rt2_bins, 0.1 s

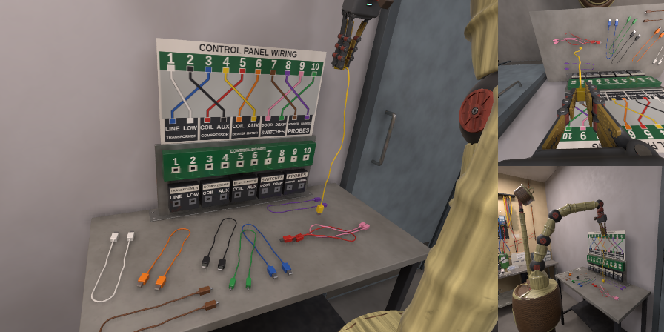R 667 -144 583, 22 2 -98, -13 99 -1, 18. Base. Camera -116 371 612, 87 -28 -40, -27 -96 8

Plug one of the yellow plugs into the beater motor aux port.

0 128 128 128 128 128 128 255 128 128 128
